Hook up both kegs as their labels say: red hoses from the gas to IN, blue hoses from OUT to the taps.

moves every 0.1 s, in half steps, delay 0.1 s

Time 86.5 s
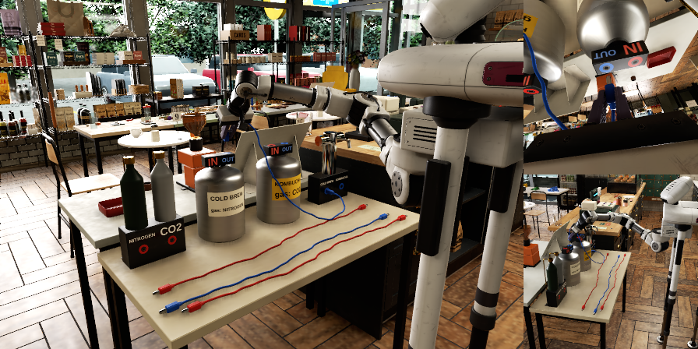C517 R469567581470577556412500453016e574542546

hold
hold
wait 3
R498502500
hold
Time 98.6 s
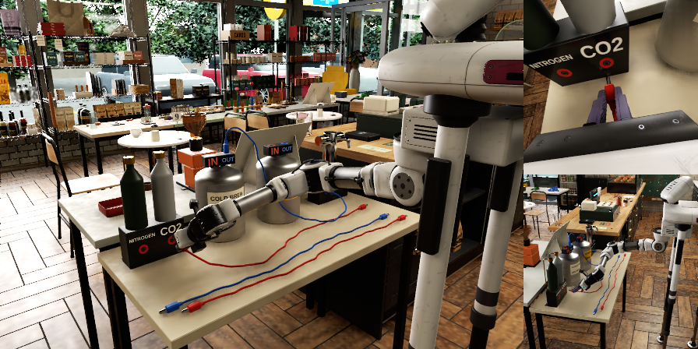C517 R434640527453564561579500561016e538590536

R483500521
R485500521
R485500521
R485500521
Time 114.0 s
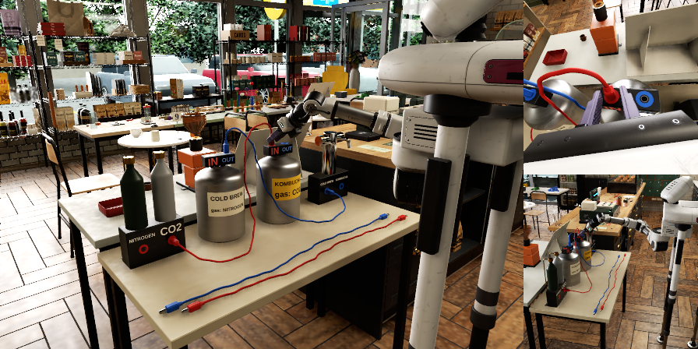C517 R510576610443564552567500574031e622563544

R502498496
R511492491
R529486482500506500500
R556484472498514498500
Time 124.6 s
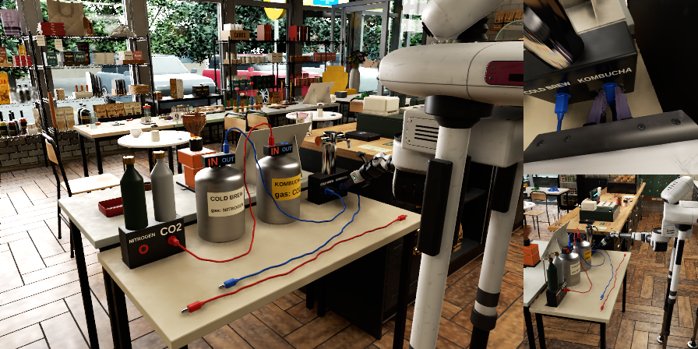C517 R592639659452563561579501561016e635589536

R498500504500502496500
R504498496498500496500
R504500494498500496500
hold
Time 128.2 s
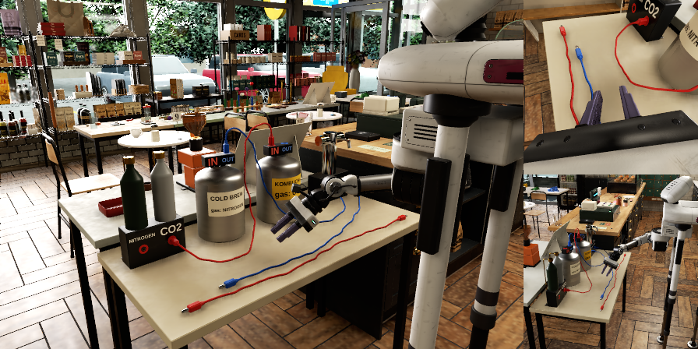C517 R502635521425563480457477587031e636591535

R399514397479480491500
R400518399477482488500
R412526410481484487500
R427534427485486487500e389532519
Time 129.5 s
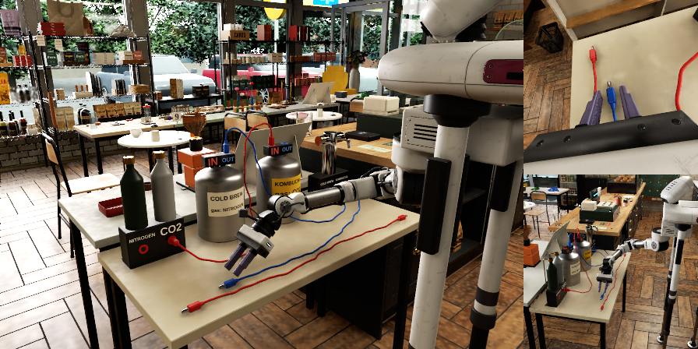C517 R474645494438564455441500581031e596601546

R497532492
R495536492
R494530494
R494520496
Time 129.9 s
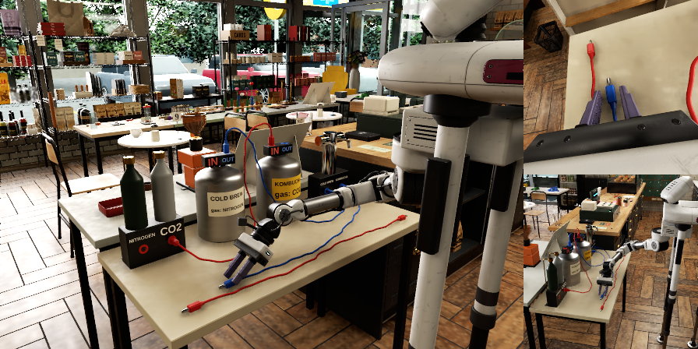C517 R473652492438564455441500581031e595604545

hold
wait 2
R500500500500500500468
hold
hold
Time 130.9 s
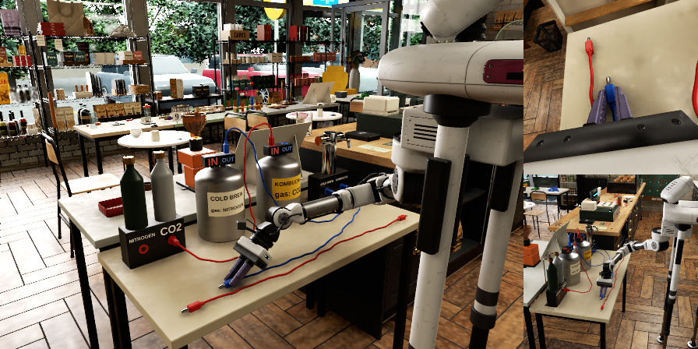C517 R473653492438564455441500581015e594605545

hold
R504490504
R509474511502498500500
R518448525508492503500
R529426542516486505500
R538408561523478510500
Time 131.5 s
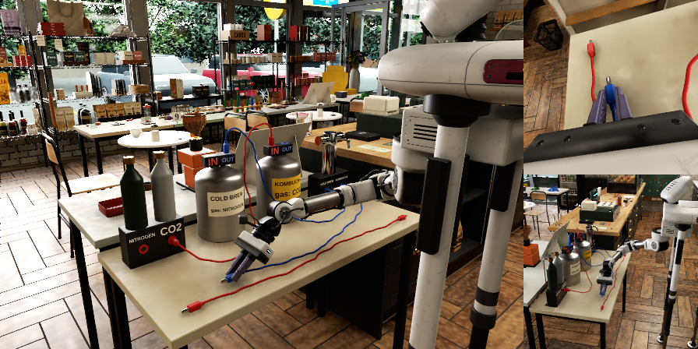C517 R476646495439565455438496579015e598598547

R543402571531470512500e550440507
R545404581535466514500
R546408585537466514500
R548410589537468514500
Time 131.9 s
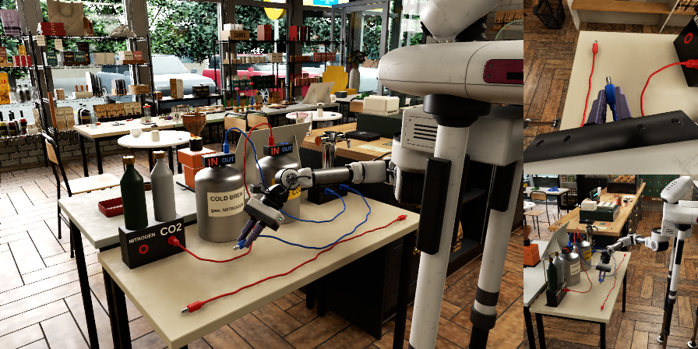C517 R485626511442570458425474561015e609586548

R550412592539470515500
R552414594541472515500
R554418594543472515500
R556420598543474515500
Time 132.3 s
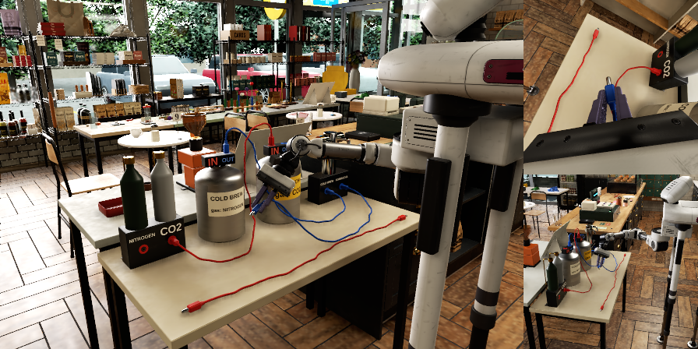C517 R496607529443575467419452533015e619578546

R557422600543476513500
R557424602545476511500
R557426602547478509500
R555428606548480507500
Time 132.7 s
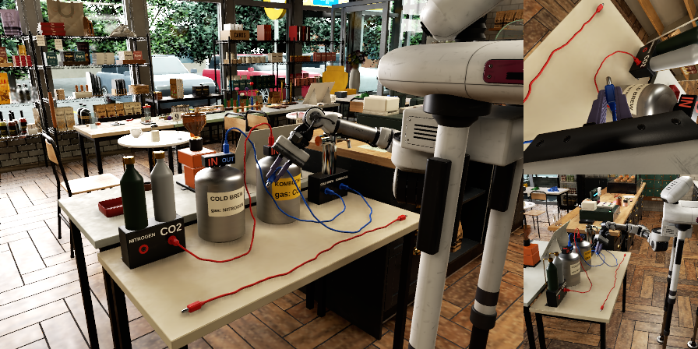C517 R508590550441578481420439500015e627572542

R553430610550482503500
R549434611550484499500
R546436615552486495500
R538440621555490492500
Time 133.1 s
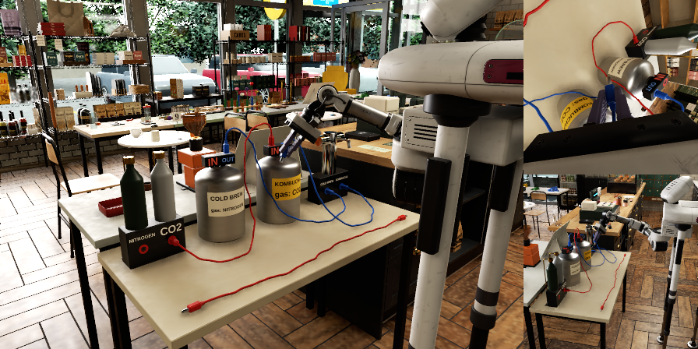C517 R519576573441581501423444469015e630565541

R528448624557494488500
R514460625557502482500
R502472624556508476500
R490488614550514471500
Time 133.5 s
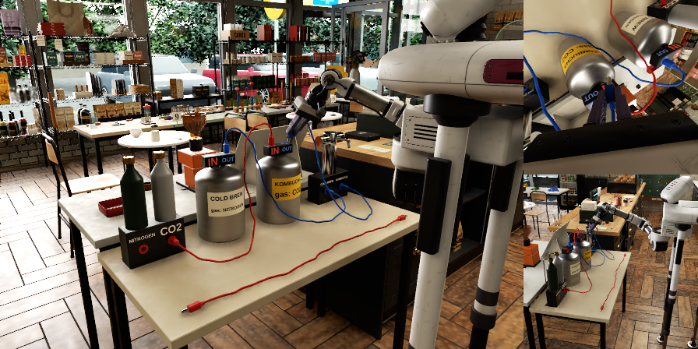C517 R525565598450580531420469449015e625555542

R486504597542516471500
R486512565530512478500
R489514537517508487500
R495510516506504494500
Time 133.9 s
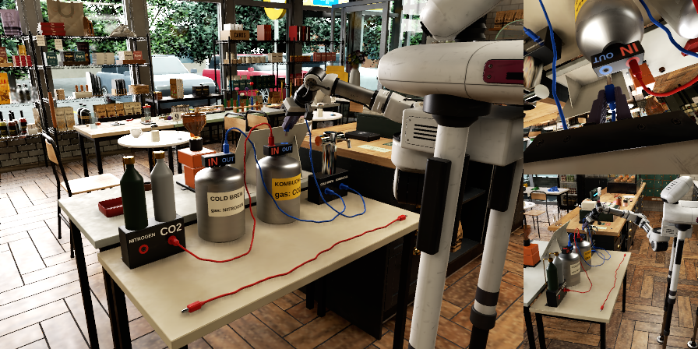C517 R523566616468577555412498452016e617548543

R498504504502502498500
hold
hold
hold
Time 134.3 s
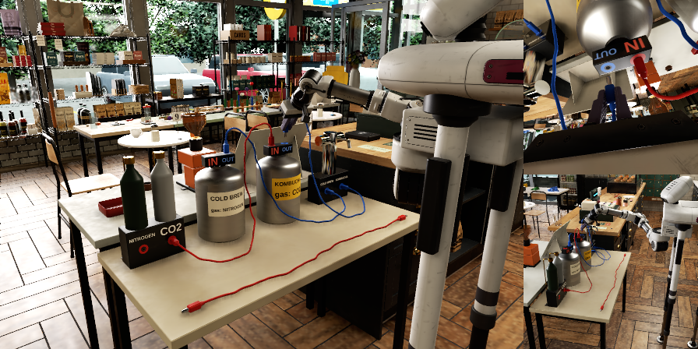C517 R523567617470576557412500453016e617548544

hold
hold
hold
R496512502
R494522504
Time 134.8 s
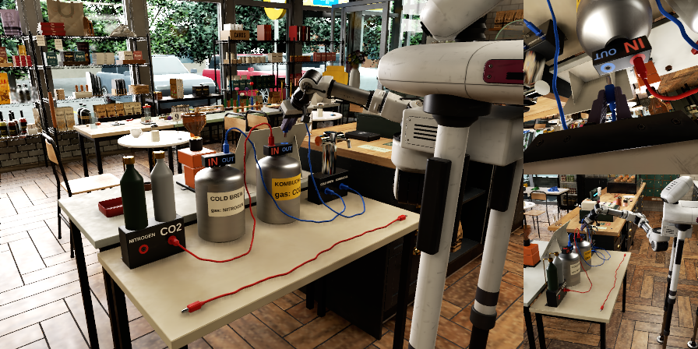C517 R523567617470576557411500453016e617548544

R494528504
R498526502
R500528500
R500528500498500498500
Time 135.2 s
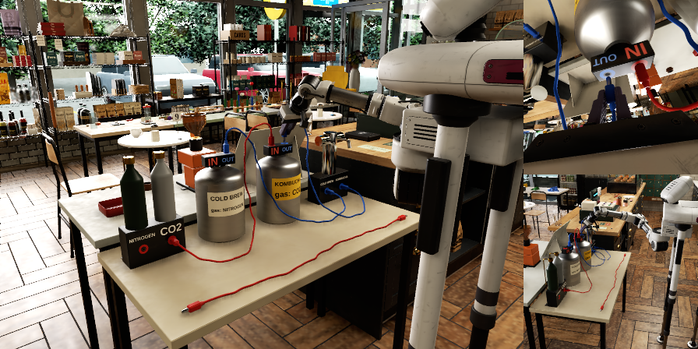C517 R522572618470576557411500453016e617551544

R500522500498500498500
hold
hold
hold
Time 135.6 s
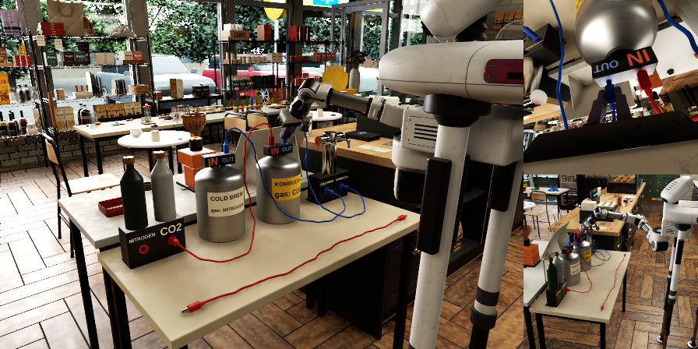C517 R522574617470577557412500453015e617551544

R498524504496500498500
R496538506494500498500
R495546508494500498500
R495554510494500496500
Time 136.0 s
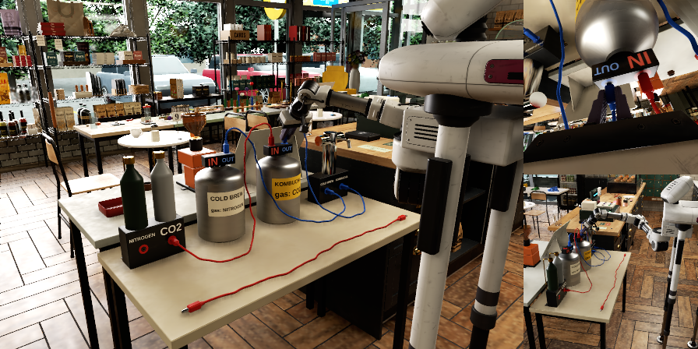C517 R522576617470577556411500453015e617552545

R493554510
hold
R495548510492500497500
hold
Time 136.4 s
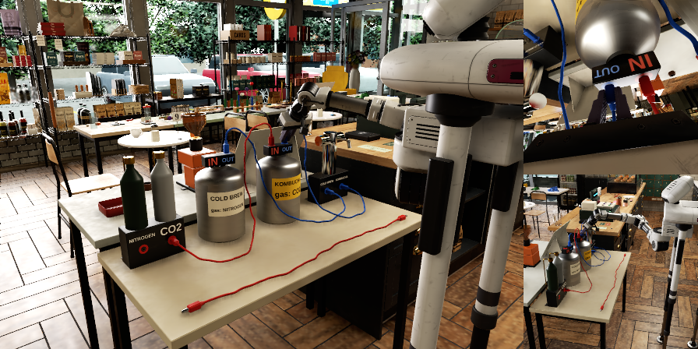C517 R522577617471577557411501453015e617552545

hold
R493554510490500495500
R495556510
R495544508492500497500
R498526504496500500500
R500510502498500500500
R500496500500500502500
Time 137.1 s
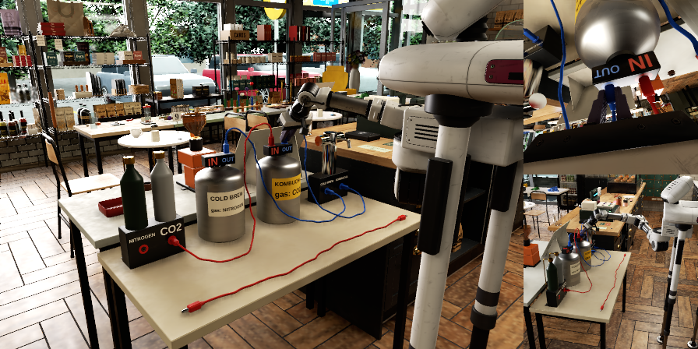C517 R522577617471577557412501453015e617552544

R500492498
hold
R500492498502500502500
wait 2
R500492498502500502516
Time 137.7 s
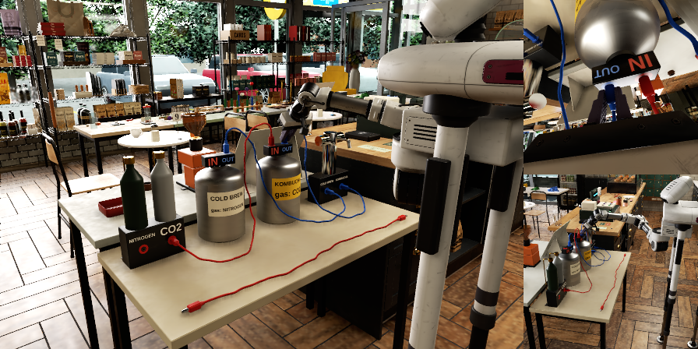C517 R522577617470577557412500453015e618552544

hold
hold
hold
R502502498500500500500
hold
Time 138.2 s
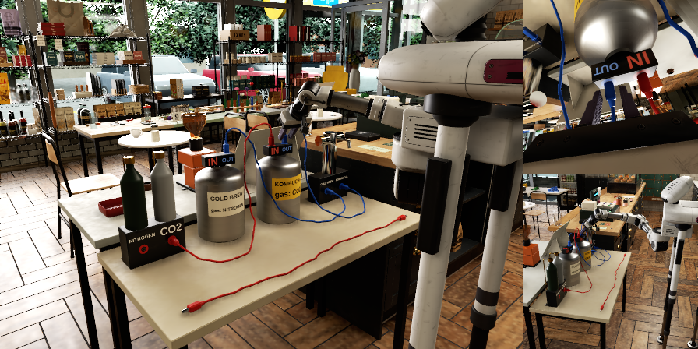C517 R522576617470576558412500453031e618551544

hold
R505494492
R507486482498502502500
R507474456494506506500
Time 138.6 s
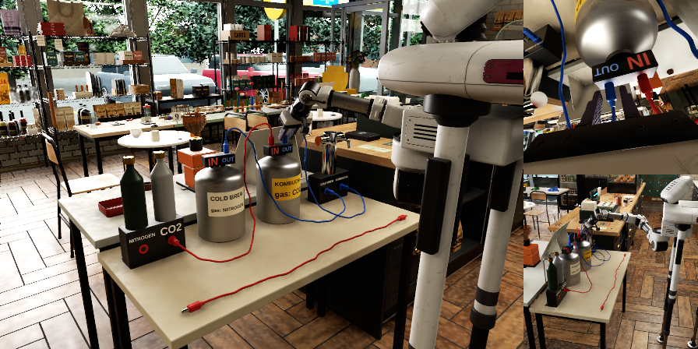C517 R523575615470576557411500454031e619551543

R505470428489510511500
R497480398485516517500
R488496379478520523500
R478510372472526526500
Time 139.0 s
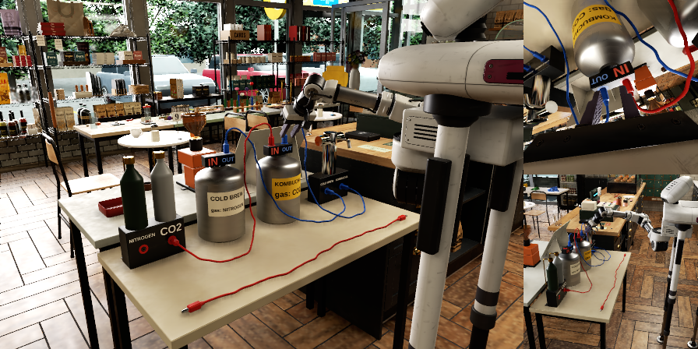C517 R522571596466578553408485464031e625548540

R475522370468528526500e508514501
R469528370468530526500e498516506
R464532371468530526500
R462534373468532524500
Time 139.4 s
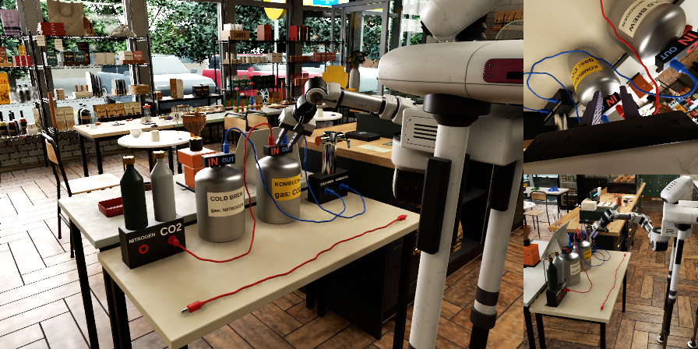C517 R515576569461581544408462490031e625551541

R462536375468532522500
R458538377468532522500
R454542381468532522500
R450546384468534522500
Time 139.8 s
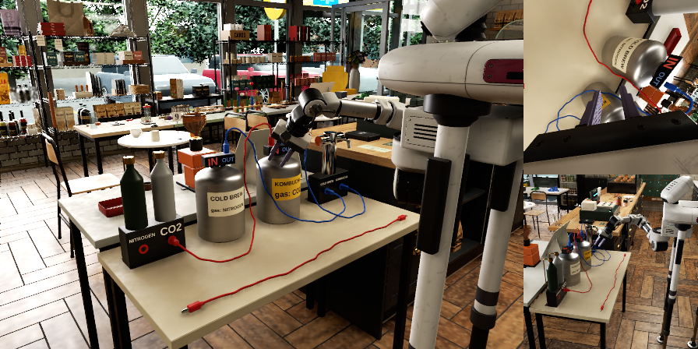C517 R507584544457583536417449520031e618551544

R447548388468534522500
R443552392468534524500
R439556396468534524500
R433558399468532526500e396542521
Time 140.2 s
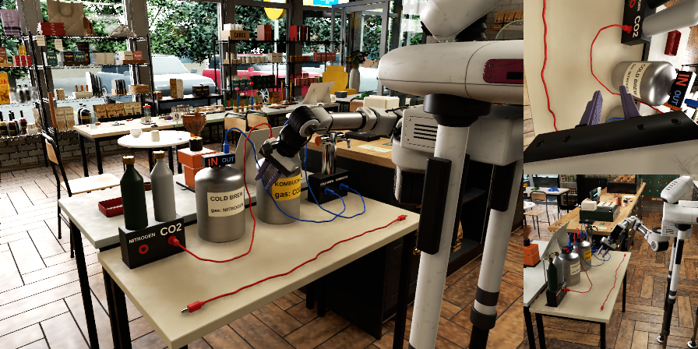C517 R494595521451582529435444551031e600554549

R430562403468528526500
R428566407466524526500
R428568411464518526500
R428572411460510525500
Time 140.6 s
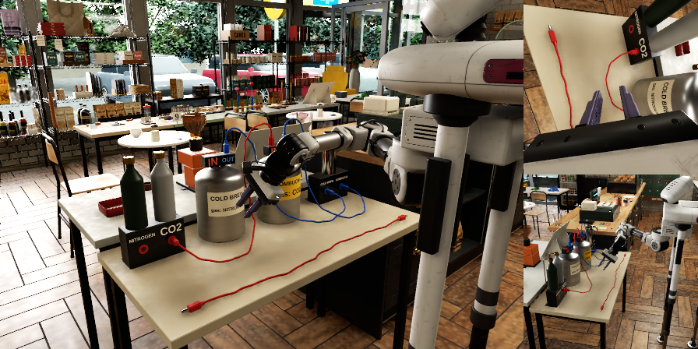C517 R479608502441578520456448573031e579568552

R428574411456502523500
R432576413453492517500
R437576416449484513500
R443576420449478507500
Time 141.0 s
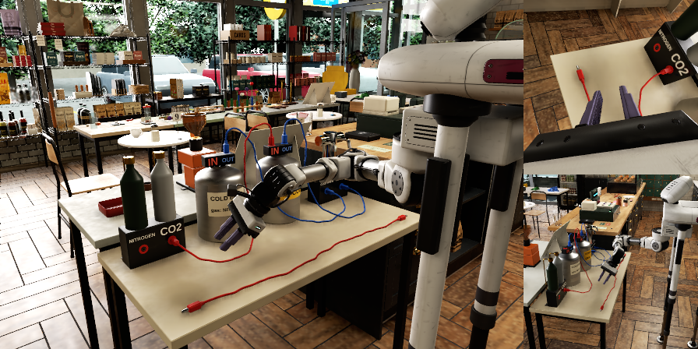C517 R465624484431572492458469586031e571592548

R449578424450474503500
R456578435458474497500
R465574450466478496500
R476556468480486497500
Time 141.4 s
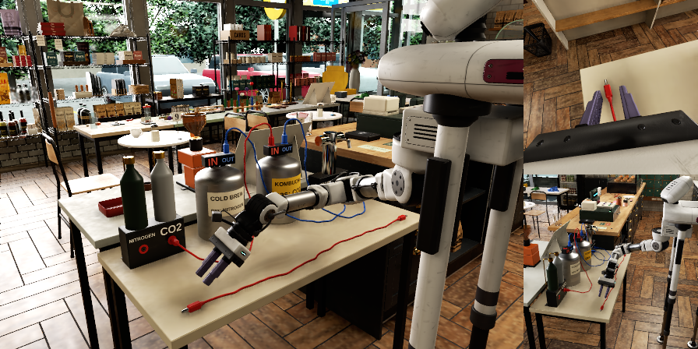C517 R455641469436566460444496583031e567606543

R485536485490494497500
R494516498
hold
R500500502
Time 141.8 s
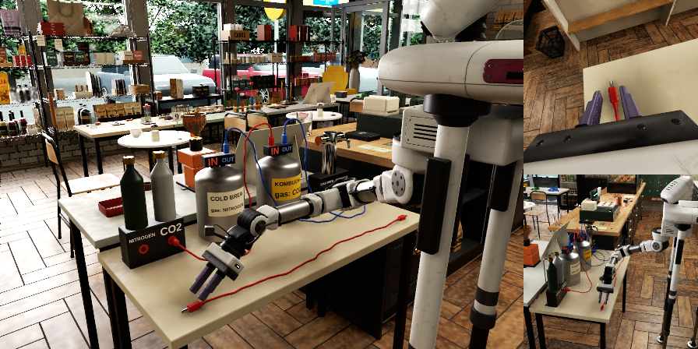C517 R454646467438564455442500581031e566608542

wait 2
R498506500
R494516498
R490528495
R490536493
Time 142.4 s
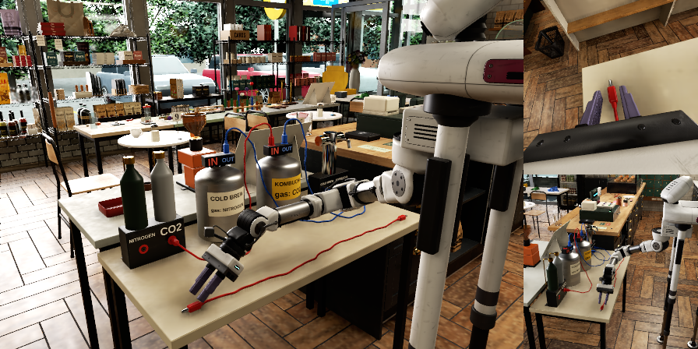C517 R453648467438564455442500581031e565609541

R492532493
R494522496
R496510498
hold
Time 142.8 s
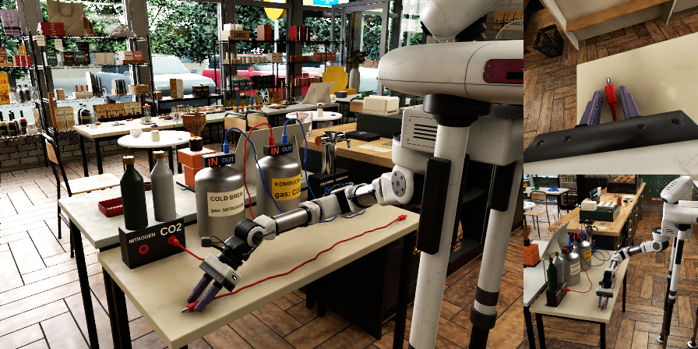C517 R451653466438564455442500581031e564612539

hold
R498504500500500500468
hold
hold
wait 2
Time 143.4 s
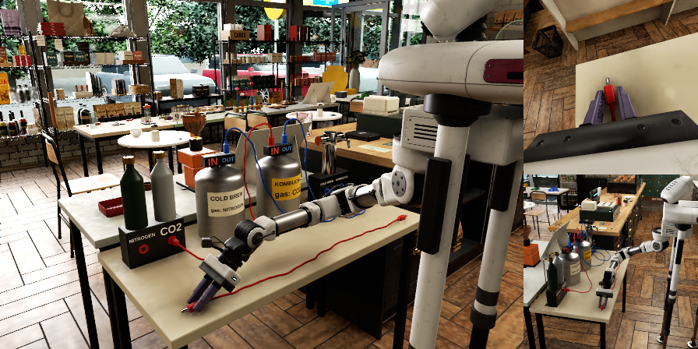C517 R451653466437564456442499581016e564612539

hold
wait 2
R504494502498500498500
R505482508498500494500
R503458520493504485500
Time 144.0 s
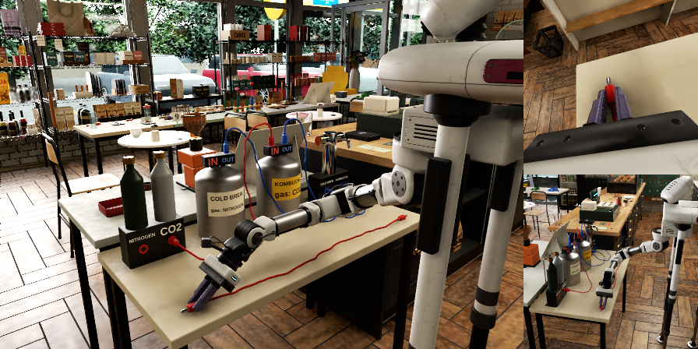C517 R451653466438564455442501581015e564611540

R498442528488508475500
R485440541486518465500
R473446548487528459500
R460458551492542463500
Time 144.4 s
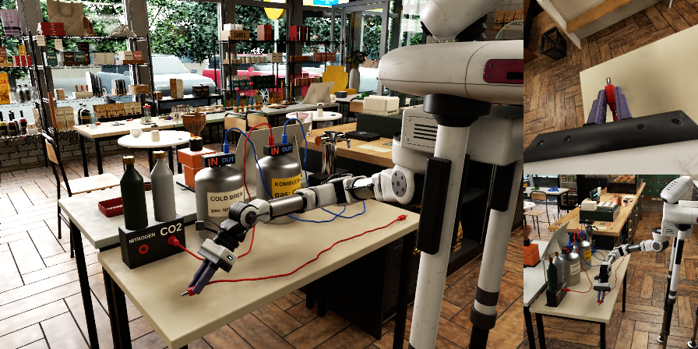C517 R450641473447572455452518586015e558600543

R453472551500554472500
R447484551509564483500
R447492549515568491500
R449500545516568495500
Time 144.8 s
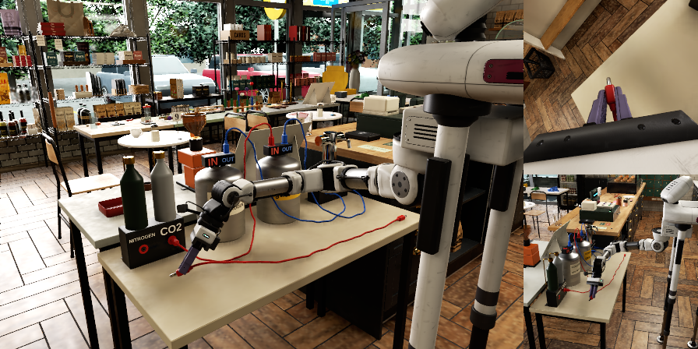C517 R440636484447581477493523597015e548590541

R451506543518568497500
R451510547520568501500
R453512549522566505500
R455514551523564512500
